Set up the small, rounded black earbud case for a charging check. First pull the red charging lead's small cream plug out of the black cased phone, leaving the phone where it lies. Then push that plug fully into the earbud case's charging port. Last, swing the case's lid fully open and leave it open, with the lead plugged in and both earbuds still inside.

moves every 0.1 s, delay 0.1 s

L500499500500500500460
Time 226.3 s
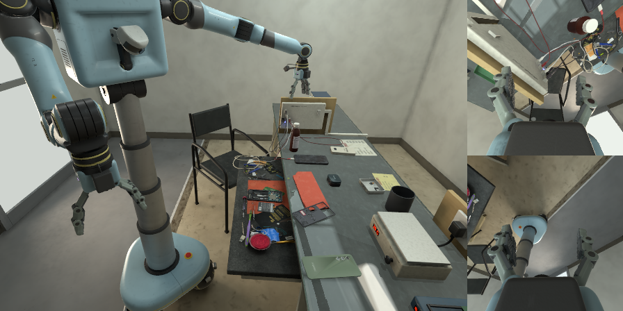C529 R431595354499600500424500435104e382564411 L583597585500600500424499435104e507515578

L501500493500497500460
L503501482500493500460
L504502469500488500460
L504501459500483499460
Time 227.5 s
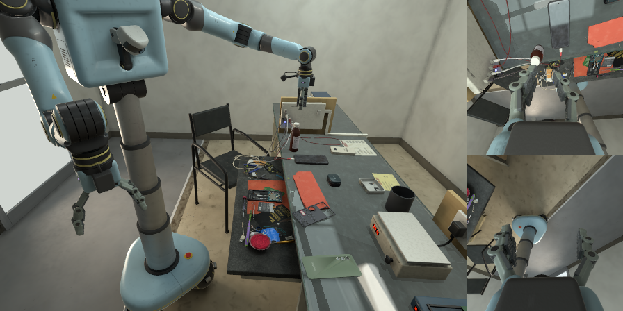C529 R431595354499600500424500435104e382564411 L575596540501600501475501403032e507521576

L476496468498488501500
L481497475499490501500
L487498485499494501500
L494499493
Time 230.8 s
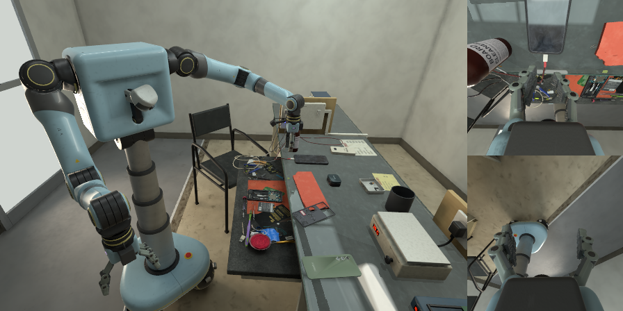C529 R430647354499600501424500435104e382614411 L565645527500600500491500400032e506570577

R500516500e501522499 L500514500e504508502
R499511500e501515499 L500509500e503504501
R499505500e500507499 L499504500e501502501
hold
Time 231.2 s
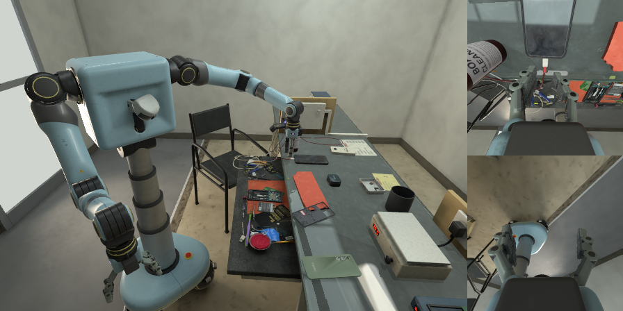C529 R430655354498600501424500435104e382623411 L565652527500600500492500400032e508574577

hold
hold
L500500500500500500496
L500502500
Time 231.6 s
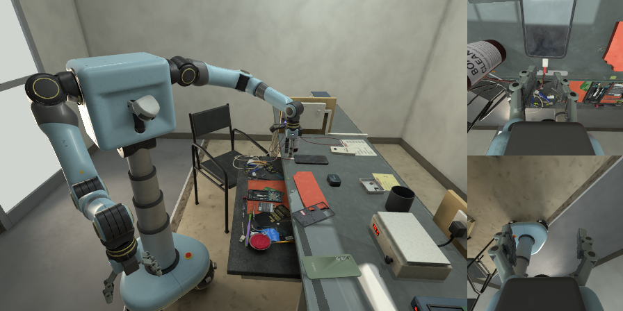C529 R430655354499600501424500435104e382623411 L565652527500600500491500400032e508574577

L499504500
L499505501
L499505501
L499505500
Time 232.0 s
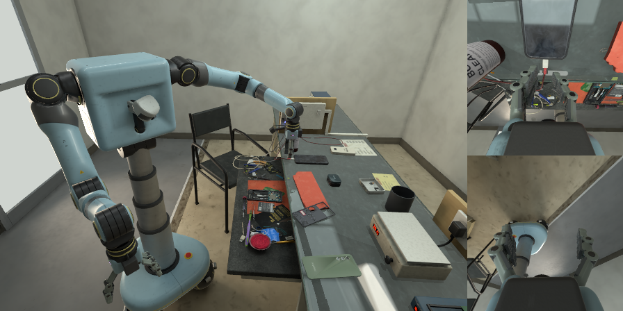C529 R430655354499600501424500435104e382623411 L565653527500600500491500400028e507575577

L500505500
L500505501
L500506500
L499505500
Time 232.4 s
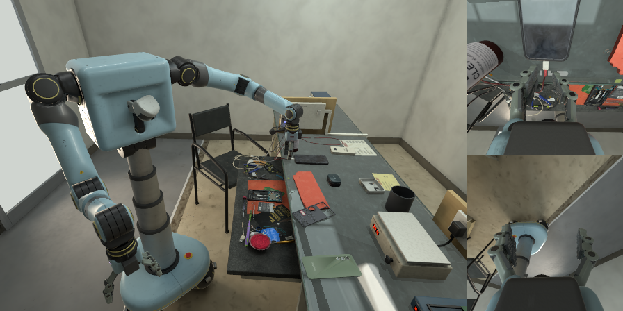C529 R430655354499600501424500435104e382623411 L565656527500600500491500400028e506578577

L500505500
L500505501
L500505500
L499505500
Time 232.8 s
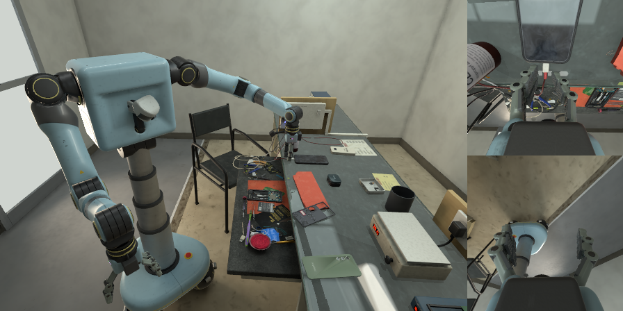C529 R430655354499600501424500435104e382623411 L565658527500600500491500400028e505581576

L499505500
L500500500
hold
hold
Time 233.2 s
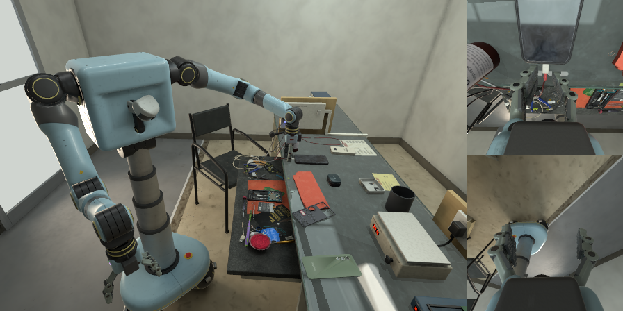C529 R430655354499600501424500435104e382623411 L565659527500600500491500400028e505583575

hold
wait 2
L500499500500500500494
L501498500500499500500
L503498500500499500474
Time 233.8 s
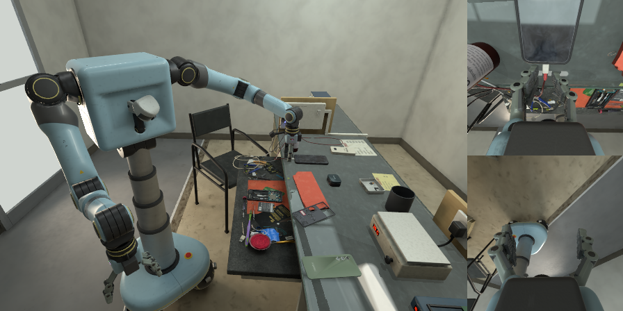C529 R430655354499600501424500435104e382623411 L565659527500600500491500400023e505583575

L503498500
hold
hold
hold
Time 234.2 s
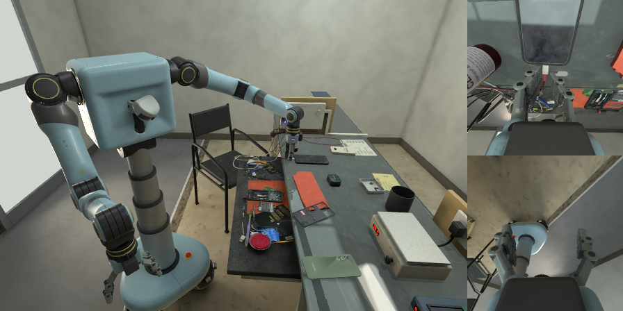C529 R430655354499600501424500435104e382623411 L566658527500600500492500400011e505583575

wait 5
L500499500
hold
hold
L500499501500500502500
L500499501500500506500
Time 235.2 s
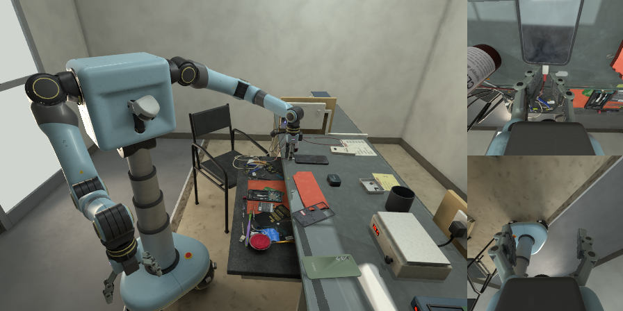C529 R430655354499600501424500435104e382623411 L566658527499600500492500400011e505583575

L500499500501500510500
L500499500502500512500
L500500500502500514500
L500500500502500515500
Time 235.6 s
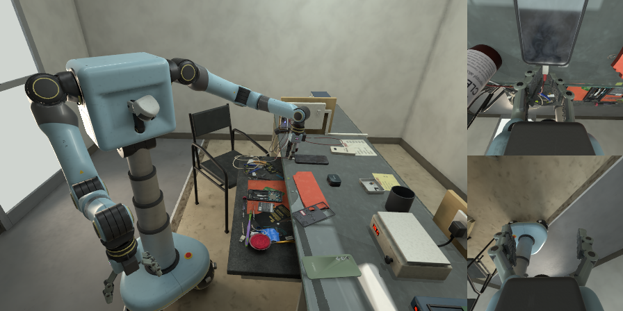C529 R430655354499600501424500435104e382623411 L567657527484599501492500400011e507590568

L500501500501500514500
L500501500501500513500
L500501500502500513500
L500501500502500512500
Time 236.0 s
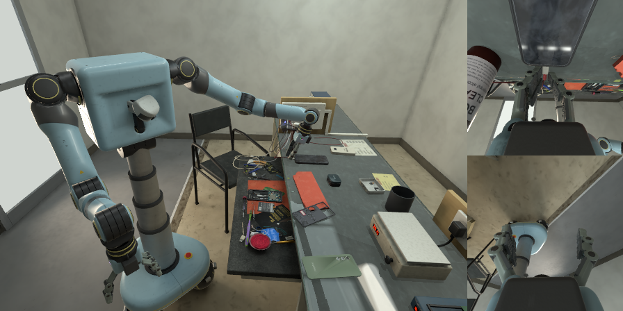C529 R430655354499600501424499435104e382623411 L567657527464593502493500400011e511596552

L499501500501500510500
L497501500501501509500
L495501500501501508500
L495501500501500507500
